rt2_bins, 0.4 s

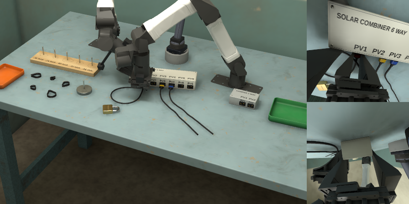R 237 -63 840, -28 75 -60, -93 -36 -1, 70. L 267 -4 818, -14 -8 -99, -37 93 -2, 17. Camera 1706 857 1885, -72 -41 -57, -50 87 1

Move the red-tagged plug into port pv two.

0 129 128 128 127 128 128 52 130 128 128 129 127 119 231
